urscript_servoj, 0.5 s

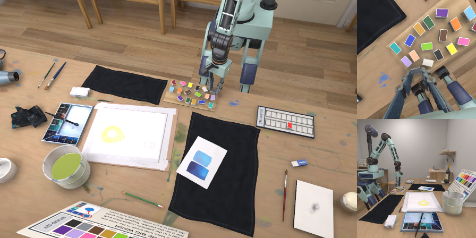R joints 2 32 -5 129 8 20 9, 396 -40 33, 0 0 -100, -38 -93 0, 29. Torso joints 327. Base. Camera 1176 5 936, -52 -16 -84, -26 97 -2
servoj([0.0271, 0.5511, -0.0929, 2.2471, 0.1425, 0.3474, 0.1484])
rq_move(201)
set_torso([0.327])
set_base([0.000, 0.000, 0.0000])

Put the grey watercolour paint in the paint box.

servoj([0.0196, 0.5201, -0.1013, 2.2500, 0.1369, 0.3756, 0.1535])
rq_move(220)
